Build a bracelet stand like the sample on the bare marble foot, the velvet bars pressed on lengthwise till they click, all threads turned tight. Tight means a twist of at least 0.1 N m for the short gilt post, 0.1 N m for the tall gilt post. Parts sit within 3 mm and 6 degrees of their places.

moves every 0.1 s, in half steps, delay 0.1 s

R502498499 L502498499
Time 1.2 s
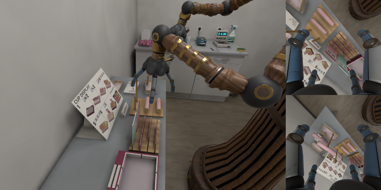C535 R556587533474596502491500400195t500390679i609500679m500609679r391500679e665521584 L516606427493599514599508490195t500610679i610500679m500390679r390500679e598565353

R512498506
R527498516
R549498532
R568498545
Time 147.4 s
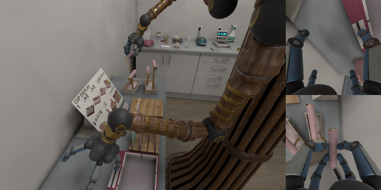C535 R477603554459591512458470586039t500470678i528500678m501528678r471499677e587481573 L450650341453588498588547509195t500610679i610500679m500390679r390500679e579621363

R499494523m493489495e512518505
R501496506e500508502
Re496504501
hold
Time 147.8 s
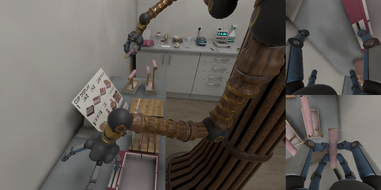C535 R476603559459590512458470586039t500470678i528500678m501528678r470499677e590482574 L450650341453588498588547509195t500610679i610500679m500390679r390500679e579621363

R502500493
R507510478498500500500
R511518462
R511522454496500501500
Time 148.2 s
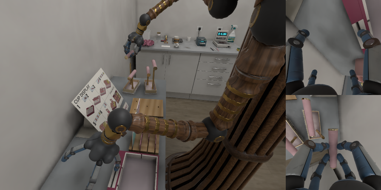C535 R477605556459590511458471586039t500470678i528500678m501528678r470499677e590484574 L449650341453588498588547509195t500610679i610500679m500390679r390500679e579621363

R509520454496498499500m492488494r511508495
R507518471e493516504
R503514489e492512502
R503510495e494510501
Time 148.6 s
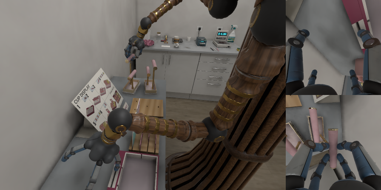C535 R478609549459591509458472586039t500470678i528501678m501528678r470499678e589489575 L449650341453588498588547509195t500610679i610500679m500390679r390500679e579621363

R503508497e499508502
R501506498e499508502
R501506498e494510501
R501506498e494510501
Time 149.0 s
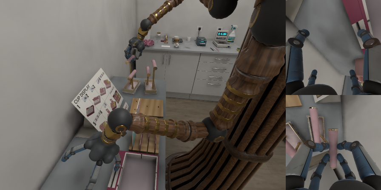C535 R478612549459591509458473586039t500470678i528501678m501528678r471499677e589491575 L450650341453588498588547509195t500610679i610500679m500390679r390500679e579621363

R501506498e499508502
Re496506501
R502506500
hold
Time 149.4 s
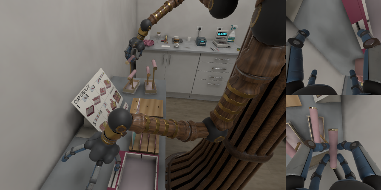C535 R478612549459591509458472586039t500470677i528501678m501529678r471499677e589492576 L450650341453588498588547509195t500610679i610500679m500390679r390500679e579621363

hold
R502498500
R502492500
R500492498
R498492499
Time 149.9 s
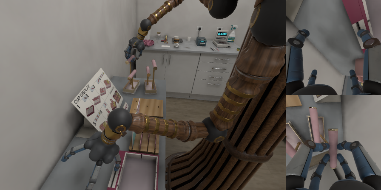C535 R478611549459591509458473586039t500470678i528501678m501529678r471499677e589492575 L449650341453588498588547509195t500610679i610500679m500390679r390500679e579621363

R500498498
R501504498
R503508497
R501506498
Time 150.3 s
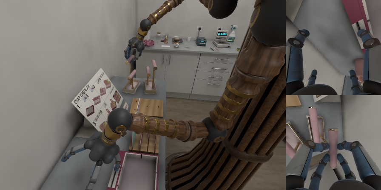C535 R478612549459591509458473586039t500470678i528501678m501529678r471499677e589492575 L450650341453588498588547509195t500610679i610500679m500390679r390500679e579621363

R501502498
Re491498498
hold
hold
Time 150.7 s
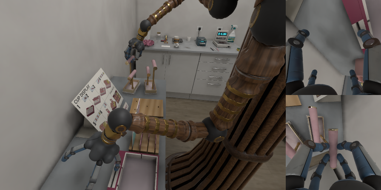C535 R478613549459591509458473586039t500470678i528501678m501529678r471499677e588493576 L449650341453588498588547509195t500610679i610500679m500390679r390500679e579621363

R501502498t500510495i489492495m492485493r512508494
R501506498t500513494i485492493m492481491r516508493
R501510498t500513493i484492492r517508492
R501512498m491481490
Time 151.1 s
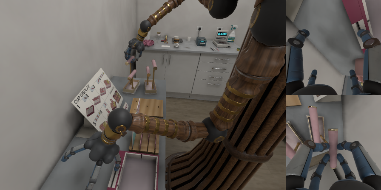C535 R478614549459591509457473586038t500470677i528501678m501528678r471499677e588493576 L450650341453588498588547509195t500610679i610500679m500390679r390500679e579621363

R503514497
R501520498
R501522498
R501524498t500510496i482498492m499480491r517500492
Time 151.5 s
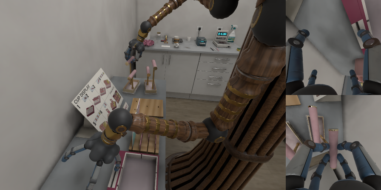C535 R478615549458590509458472586038t500471677i527502677m501529678r471500677e588495576 L450650341453588499588547510195t500610679i610500679m500390679r390500679e579621363

R500524498
R500522498
R500512500
R500502500e494494499
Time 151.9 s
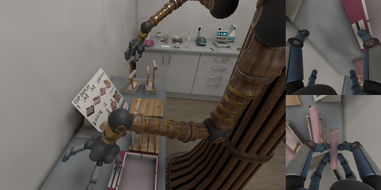C535 R478615549458590509457472586037t500472676i527504677m503529678r473498676e589496576 L450650341453588498588547509195t500610679i610500679m500390679r390500679e579621363

R500496500e491488498
R501490498e496488499
Re496494499
Rt500511495i484498492m496485492r513505494
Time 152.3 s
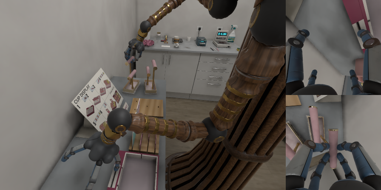C535 R478614549459591508457473586035t500471678i526503677m504525677r474496676e588494576 L449650341453588498588547509195t500610679i610500679m500390679r390500679e579621363

hold
hold
R501492498t500512494i485496492r513505493
R501490498
R501490498
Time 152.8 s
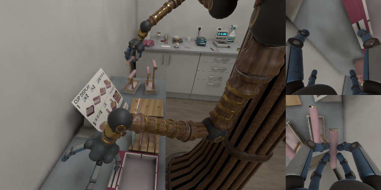C535 R478614549459591509457472586034t500471678i525503677m504525677r474496676e588493576 L449650341453588498588547509195t500610679i610500679m500390679r390500679e579621363

Rm495487493
hold
hold
R503494497t500507497i493497497m497494498r507503497
R503498497498502500500t500501500i500500501m500500501r501500500
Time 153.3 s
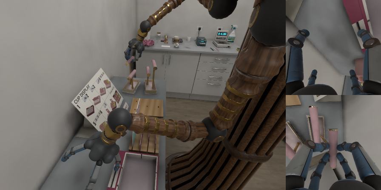C535 R478614549459591509457472586034t500471678i525503677m504524677r474496676e588493576 L449650341453588498588547509195t500610679i610500679m500390679r390500679e579621363

Rt500499500i501500500m500501500r499500500
R503500495t500498500i501500500m499501500r498500500
Rt500498499i502500499m499502499r498501499
Rt500497500i503500500m499503500r497501500
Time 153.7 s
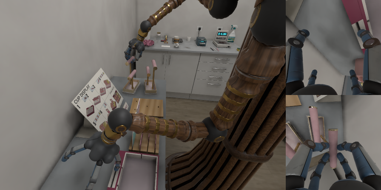C535 R478614549459591508458473587038t500468678i527504677m505526677r473495677e588494576 L450650341453588498588547509195t500610679i610500679m500390679r390500679e579621363

Rt500490500i513498500m497513500r489503501
R501494498t500484500i516497501m497518501r483504502
R507474496t500488501m497514502r487503502
R513456495t500496501i508498502e511460495
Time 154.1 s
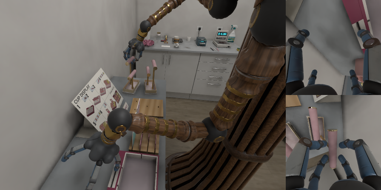C535 R478613549459591508458473587065t500455678i539501678m502540677r460498678e588494576 L449650341453588498588547509195t500610679i610500679m500390679r390500679e579621363

R512456491t500502501i503499501m499503501e507462494
R506468482502498500500e492474494
R499476461503500497500t500501500r499501500e474486494
R492478434504502493500e446486491
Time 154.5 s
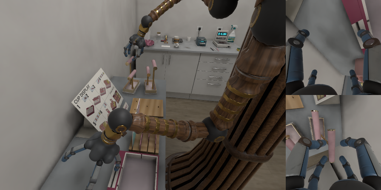C535 R480605546459591509458472586069t500455679i544500679m500544679r456499678e590486575 L450650341453588498588547509195t500610679i610500679m500390679r390500679e579621363

R487472413508502490500e424480486
R485468399509502487500e406476478
R486466394509502487500e395474468
R486466400509502487500e396474464
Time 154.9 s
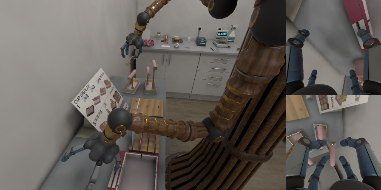C535 R477599527466593515457471585070t500455679i544500679m500545679r455500678e576482571 L449650341453588498588547509195t500610679i610500679m500390679r390500679e579621363

R491474420506502490500e418484469
R494482442505502495500
R499490469
hold
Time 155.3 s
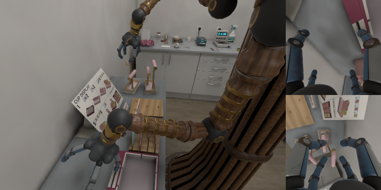C535 R475595512472594520456469584070t500455679i544500679m500545679r455500678e558478564 L449650341453588498588547509195t500610679i610500679m500390679r390500679e579621363

hold
R501498498
hold
hold
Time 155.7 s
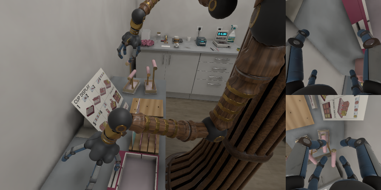C535 R475595512472594520456469585070t500455679i544500679m500545679r455500678e557478564 L450650341453588498588547509195t500610679i610500679m500390679r390500679e579621363

hold
hold
hold
hold
